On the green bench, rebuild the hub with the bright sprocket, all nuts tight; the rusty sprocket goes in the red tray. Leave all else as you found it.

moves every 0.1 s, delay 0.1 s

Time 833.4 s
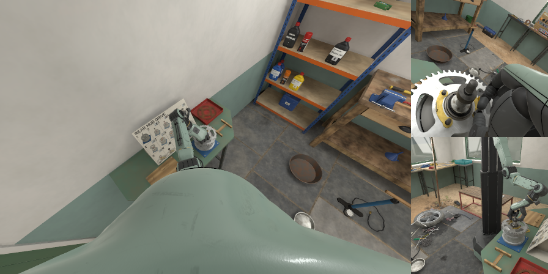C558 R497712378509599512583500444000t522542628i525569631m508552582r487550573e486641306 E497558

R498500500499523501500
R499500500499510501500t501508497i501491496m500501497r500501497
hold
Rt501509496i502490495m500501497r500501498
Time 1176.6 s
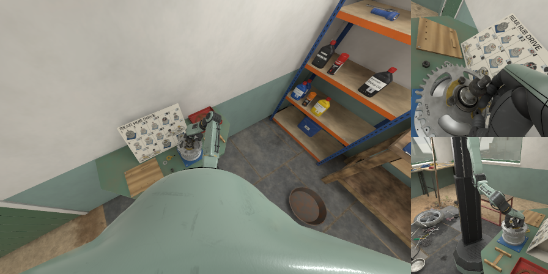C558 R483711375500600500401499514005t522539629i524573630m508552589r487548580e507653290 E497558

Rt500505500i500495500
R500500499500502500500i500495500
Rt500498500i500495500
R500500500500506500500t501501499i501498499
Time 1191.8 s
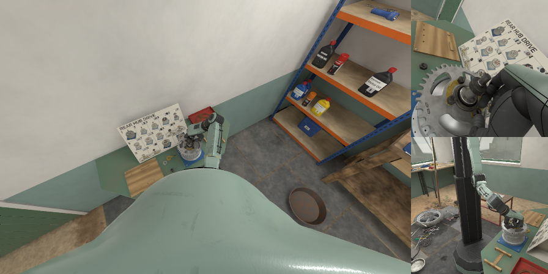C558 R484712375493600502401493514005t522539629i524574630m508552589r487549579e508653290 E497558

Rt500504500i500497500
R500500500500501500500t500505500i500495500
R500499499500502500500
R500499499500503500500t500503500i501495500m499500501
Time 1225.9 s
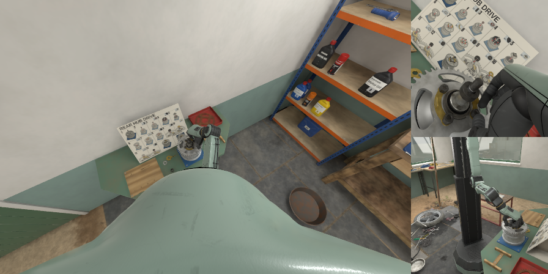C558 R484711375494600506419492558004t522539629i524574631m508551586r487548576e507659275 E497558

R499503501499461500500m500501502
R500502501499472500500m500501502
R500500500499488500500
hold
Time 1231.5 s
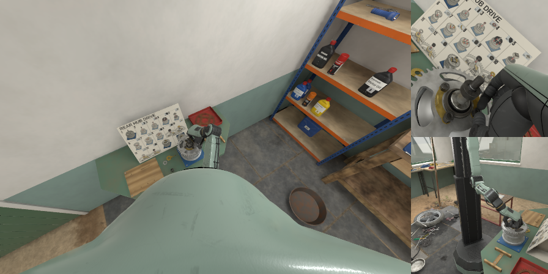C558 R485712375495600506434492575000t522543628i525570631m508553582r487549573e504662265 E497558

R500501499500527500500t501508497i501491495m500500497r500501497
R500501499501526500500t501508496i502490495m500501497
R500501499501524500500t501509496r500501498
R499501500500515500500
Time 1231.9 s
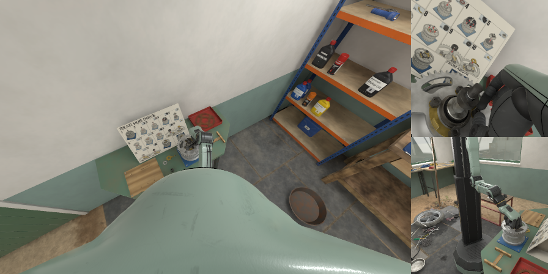C558 R485712374498600508470492595000t522543629i524569631m508554578r487550570e502663256 E497558

R499501500m500500499r500501498
hold
hold
R499500500t501505498i501495497
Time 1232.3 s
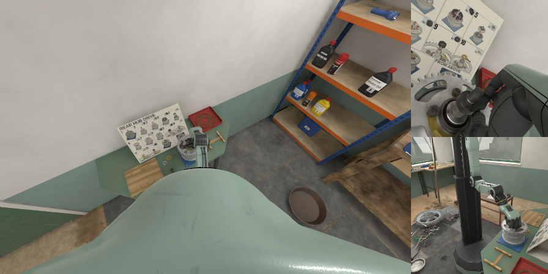C558 R485712374498600508478492597000t522543629i525569632m508554577r486551568e502663256 E497558

R499499500500498499500t499500500i500499500r500500501
R499498500500488499500t500499500i500501500
R499497501500478500500
R500498501500474500500t501498500i500502500
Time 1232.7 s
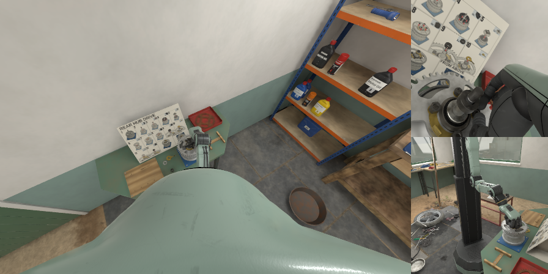C558 R485711374498600507462492592001t522542629i525570632m508554576r486551568e503663258 E497558

R500499502500472500500t500496500i499504500m500499505r500498504
R500500502500469501500t500497500i499503499m500500507r500498507
R500500502499468501500t500499500m500500507r500498508
R500501501499467500500m500500507r500499506
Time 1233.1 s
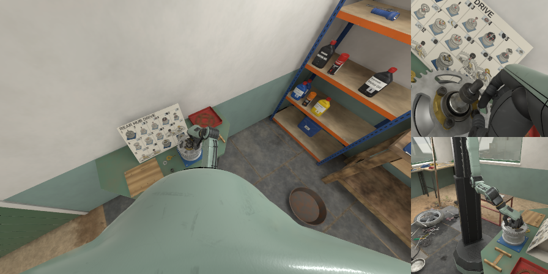C558 R484711375494600506425492566005t522539629i524573631m508553583r487549575e505661270 E497558

R500502501500464500500m500499506r500499504
R499503501499461500500m499500503r500500502
R499502501499468500500m499500502
R500500501499483500500m500500501r500500501
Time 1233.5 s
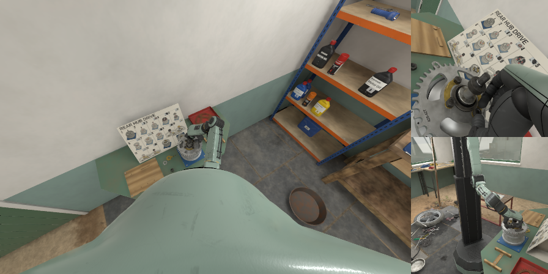C558 R484712375493600503402492518005t522539629i524574631m508553588r487548579e508654288 E497558

hold
hold
R499500499
hold
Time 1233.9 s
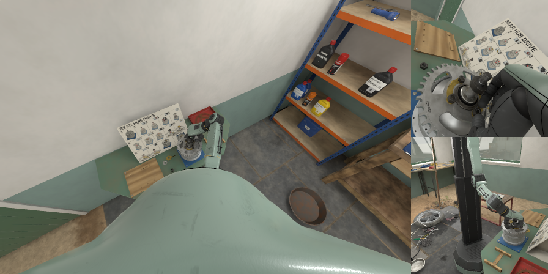C558 R484712375493600502401492514005t522539629i524574631m508552589r487548580e509653290 E497558

hold
hold
R499500499
hold
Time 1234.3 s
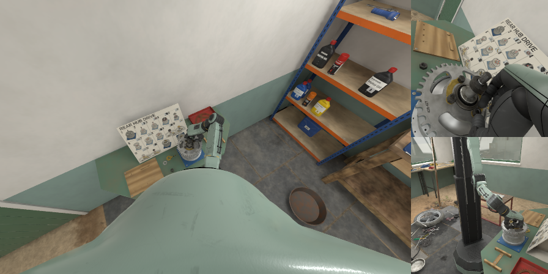C558 R483712375493600501401493514005t522539629i524574631m508552589r487548580e508653290 E497558

hold
hold
R500500501500501500500t500501500i500498500
Rt500505500i501495500
R501500499500501500500
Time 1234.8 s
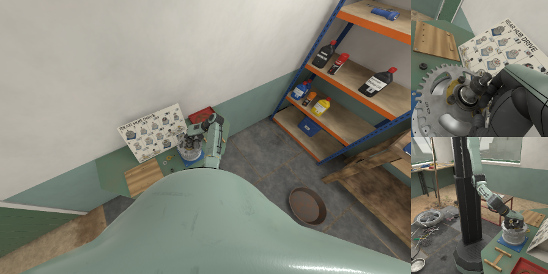C558 R483712375493600501401493515004t522540629i524573631m508552589r487548580e508653289 E497558

R501500499500503500500t500504500i501495500
R500500500500508500500t500499499i500499499
R500500500500514500500t500502498i500496498m500500499r500500499
R501501499500525500500m500500497r500500497
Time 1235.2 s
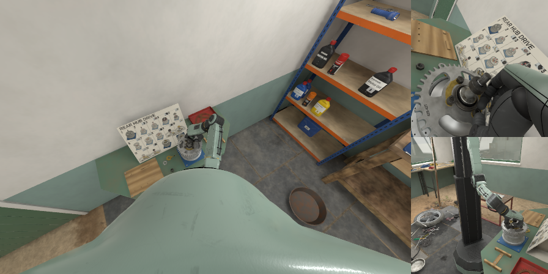C558 R484712375493600502403493524000t522542629i525569631m508552589r487548580e508655285 E497558

R502501499500535500500t501504498i501496498m500500496r500500496
R501500498501537500500i501495498m500500496r500500496
R501501498501535500500t501505498i501494497m500500496r500500497
R501501498500533500500t501506498m500500496r500501497
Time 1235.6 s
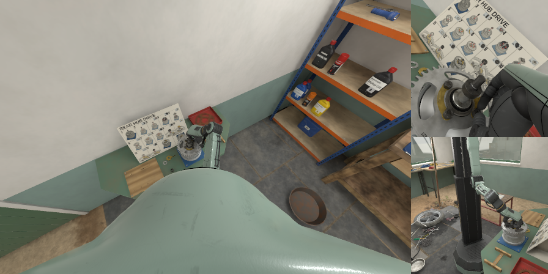C558 R484712375494600505427492567000t522542628i524569631m508553585r487548575e505661268 E497558

R501501499500530500500i501493497m500500496r500501497
R500501499501527499500t501507497i501492496m500500497r500501497
R500501499501525499500i502492496m500501497r500501497
R500501499501522500500
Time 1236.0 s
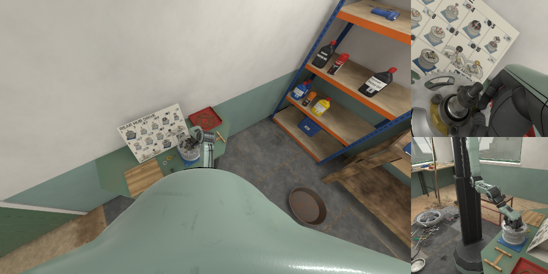C558 R485712374497600507463492592000t522542629i524569631m508553580r487549571e503663258 E497558

R499501499500513500500t501509496i502490495m500501498r500501498
hold
R499501500m500500498r500501498
hold
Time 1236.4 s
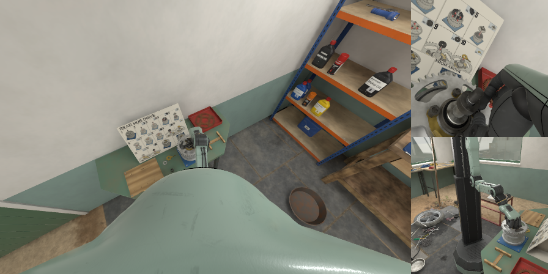C558 R485712374498600508478492597000t522542629i524569631m508554577r487551568e502663256 E497558

hold
R499500500t501506498i501494497
R499498500500498500500t500501499i500498499
R499498500500489500500t500499500i500501500m500500501r500500501
R499498501500479500500
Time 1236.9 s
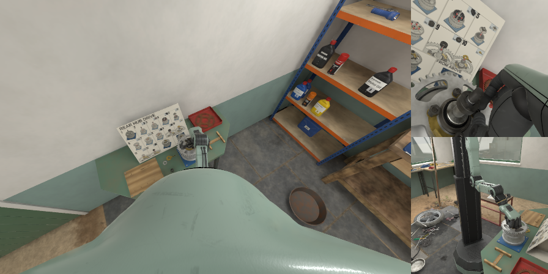C558 R484712374498600507471492595001t522542629i524569631m508554576r487551568e502663257 E497558

R499498501500475500500t500499500i500502500
R500498501500472500500t500497500i499504500m500500502r500499502
R500499501500470500500m500499505r500498504
R501500502500469500500m500499508r500499506
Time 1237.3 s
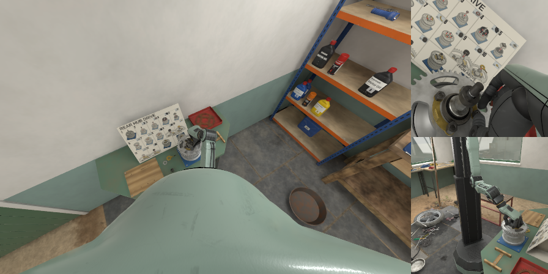C558 R484711374496600506435492575005t522539629i524573631m508553579r487550571e504662266 E497558

R500501502499467500500m500499508r500499507
R499502502499464500500i500500499m500500506r500499506
R499503501499461501500r500499504
R500502501499466501500t500501500m500500502
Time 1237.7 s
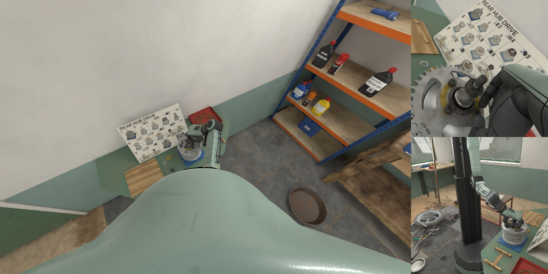C558 R484712375493600503405492530005t522539629i524574631m508552588r487549578e508656283 E497558

R500500501499482500500r500500501
Rm500500501
hold
R500500499500500500500
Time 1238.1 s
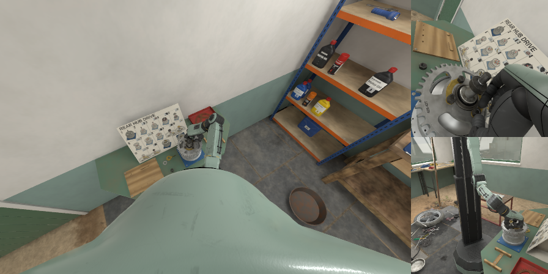C558 R484712375492600501401492514005t522539629i524574630m508552589r487548579e509653290 E497558

hold
hold
R500500500
Ri500499500
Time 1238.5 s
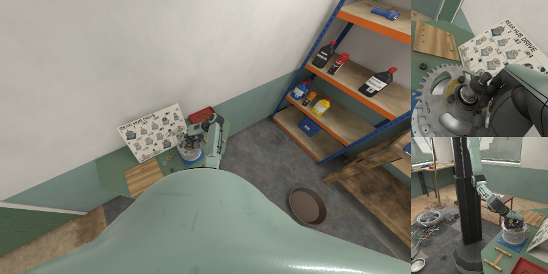C558 R483712375492600501401492514005t522539629i524574630m508552589r487549579e508653289 E497558

Rt500504500i500496500
Ri500495500
Rt500504500i500495500
Rt500499500i500495500
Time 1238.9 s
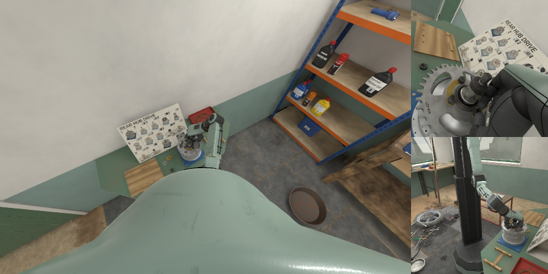C558 R483712375492600501401492514000t522542629i524569631m508552589r487549579e508653289 E497558

Rt501503498i501496498
Rt501510494i502491494m500500497r500500497
Rt502516492i503486491m500500496
Rt502516492r500500496
Rt502517492i503484491m500500496r500500497
R501501500500501500500m500500496r500500497
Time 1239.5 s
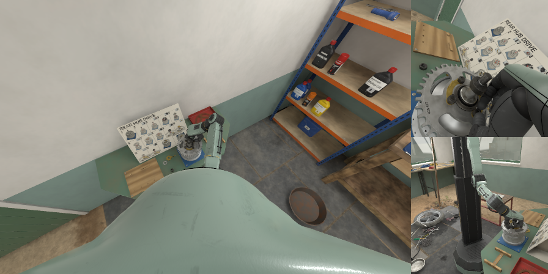C558 R483712375492600501401492514000t522542629i524569631m508552585r487549575e508653290 E497558

R501501500500502500500t502516491m500500496r500500497
R500501498500502500500i499484490m500500496r500501497
R500501498500506500500
R500501498500512500500m500500496r500501497
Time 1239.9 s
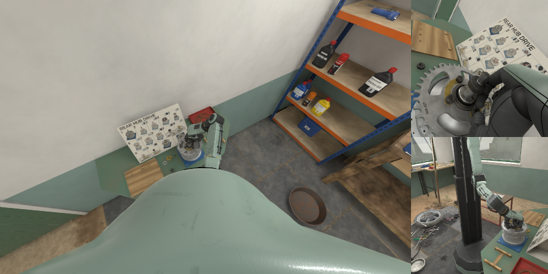C558 R484712375492600502402492518000t522543629i528569631m508553580r487549572e508654288 E497558

R501501499500523500500
R501501499500534500500t504516491m500501498r500501497
R501501499500537500500
R501501499501535500500
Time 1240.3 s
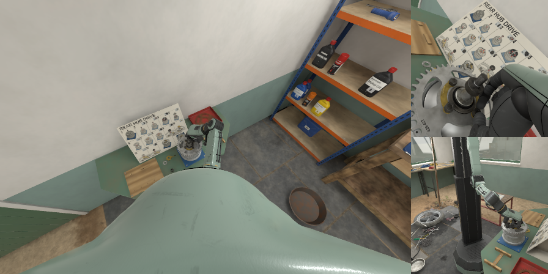C558 R484712375494600504417492555000t522543629i527569631m508553576r487550568e506660273 E497558

R500501499501533500500
R500501499500531500500
R500501499500528499500
R500501499500526499500
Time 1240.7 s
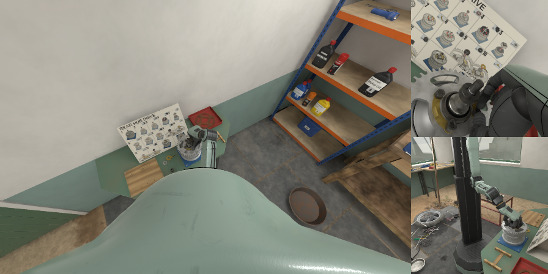C558 R484712374496600506452492587000t522543629i527569631m508553576r487551568e503663260 E497558

R500501499501524500500
R500501500501515500500
hold
hold
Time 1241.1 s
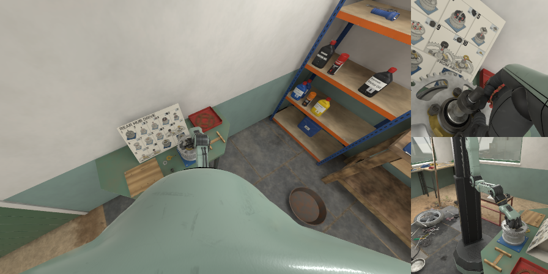C558 R485712374498600508478492597000t522543629i527569631m508553576r487551568e502663256 E497558

hold
R499500501t502508496i500491495r500501500
R499498500500499500500t500501500i500499500r500500499
R499498501499489500500t500499500i500501500r500499500
R499498501500479500500r500499500
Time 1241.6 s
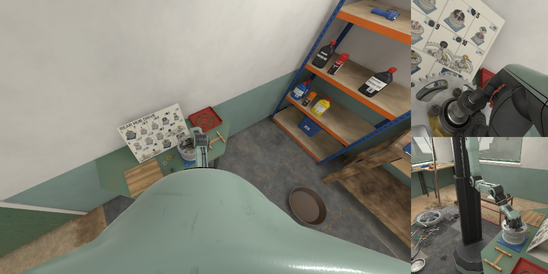C558 R484712374498600508475492596000t521543629i526570632m508553576r487551567e502663257 E497558

R500498501500475500500t500499500i500502500
R500499501500473500500t500498500i500502500
R500499502500470500500t500497500i499504500m500499505r500499505
R500500502500468500500t501498499m500499508r500499506
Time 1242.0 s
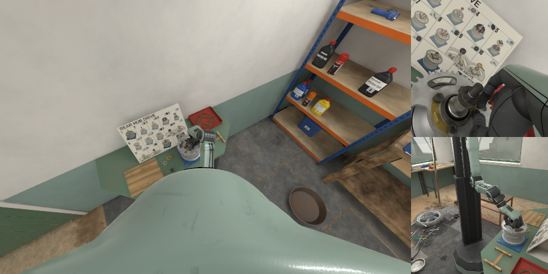C558 R484711374496600507439492579003t521541629i526572631m508553576r487550568e504662266 E497558

R499500501499467501500i498501499m500499509r500498507
R499502501499464501500t501500500m499500507r500499507
R499503501499461500500m499500505
R500502501499466500500r500500504
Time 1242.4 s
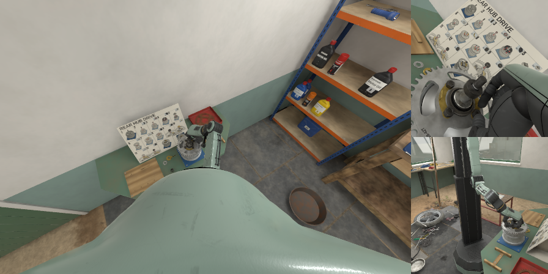C558 R484712375493600504408492537005t522539629i524574631m508552587r487548577e508656283 E497558

R500500501499482500500
R500500500499495500500
hold
R500499499500500500500m500500501
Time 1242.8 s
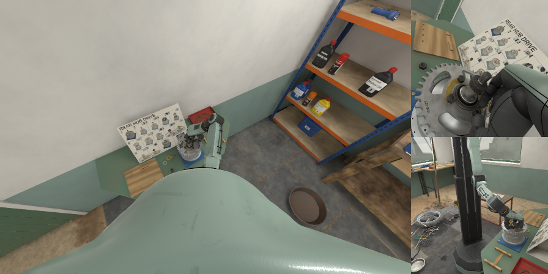C558 R484712375492600501401492514004t522539629i524574631m507552589r487548580e509653290 E497558

hold
Rt500503500i500497500
Rt500505500i500495500
hold
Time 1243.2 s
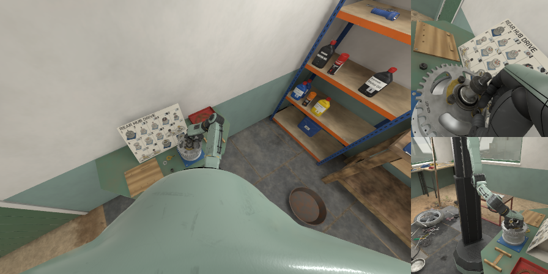C558 R483712375492600501401492514002t522541629i524572631m508552589r487548580e508653289 E497558

Rt500504500i501495500
Rt500501499i500498499
Rt501502497i501496497m500501498r500501498
Rt501504497i501495497m500500497r500501497
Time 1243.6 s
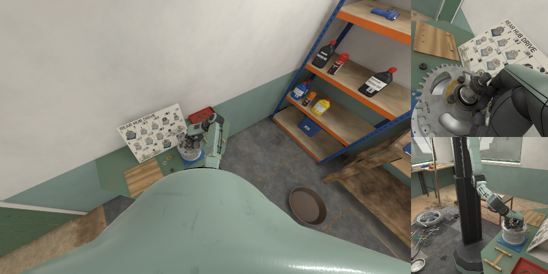C558 R483712375492600502401492514000t522543629i524570631m508552589r487548580e509653290 E497558

R500501499500501500500t501505498i501494498m500500497
R500500499500502500500i501494498m500500497r500500497
Rt501507497m500500497
R500501499500504500500i501493497r500500498
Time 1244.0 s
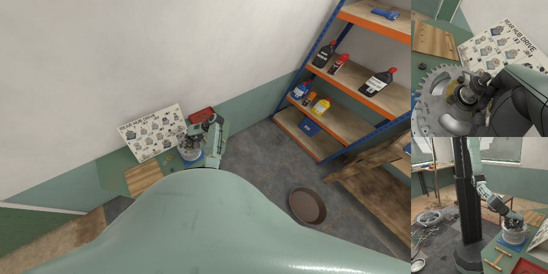C558 R483712375492600502402492516000t522542629i524569631m508552585r487549576e508653289 E497558

R501501499500509500500
R501501499500516500500t501509496i501492496m500500498r500501498
R501501499500527500500
R501501498500534500500t502510496i502491495m500501498r500501498
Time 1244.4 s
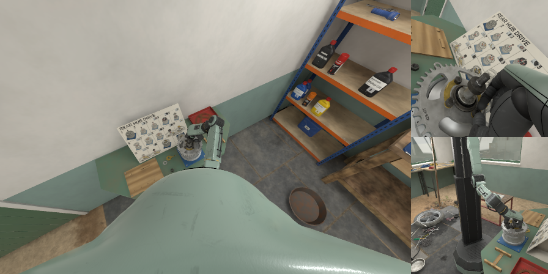C558 R484712375493600503406492534000t521542629i524569631m508552583r487549574e507657280 E497558

R502501498500536500500
R502501499500536500500t504511495i502489494m500500499r500500499
R501501499501534499500
R500502498501530499500t505512493i502488493m500500498r500500499
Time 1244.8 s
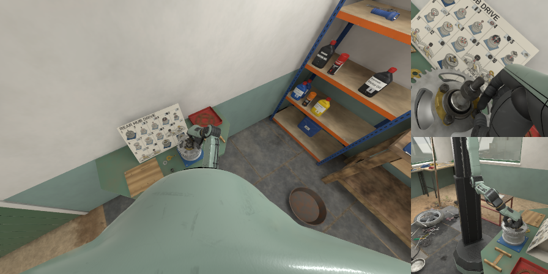C558 R485712375495600506437492577000t520542629i524570631m508553581r487550572e504662264 E497558

R500502498500519500500
R498501499500507500500
Rt506514493i503487492m500500499r500501498
R498501499
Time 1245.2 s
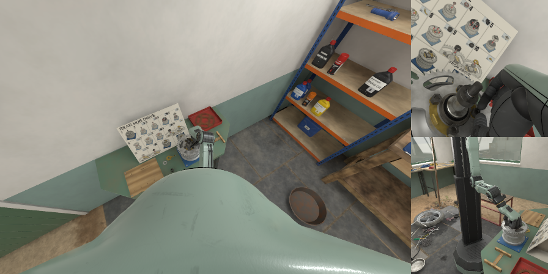C558 R485712374497600507456492590000t519543629i524569631m508553580r487550571e503663260 E497558

Rt505513494i502488493m500500499
R498500499t501505498i500495498r500500501
R497499499t499500500i499500500m500500501r500499501
R497498499t500499500i500501500m500500501r500499501
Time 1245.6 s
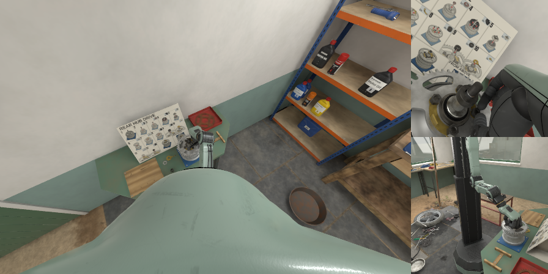C558 R485712374497600507456492590000t520543629i524569632m508553579r487551570e503663260 E497558

R498497499t500498500
Ri500502500
R501500500t501497500i499504500m500500503r500499503
R501502501500499500500t502498499i500503499m500499506r500499506
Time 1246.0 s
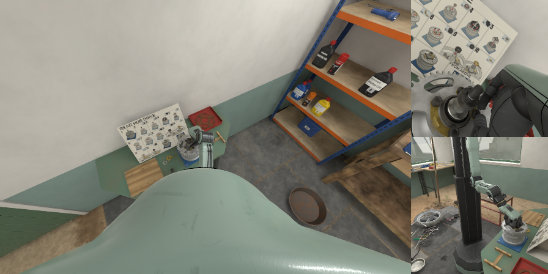C558 R484711374497600507456492590002t519541629i524571632m508553580r487550571e503663260 E497558

R501504501m500500507r500499506
R500503500t502500500m500500506r500499505
Rt501500500m500500503
Rm500500502r500500502
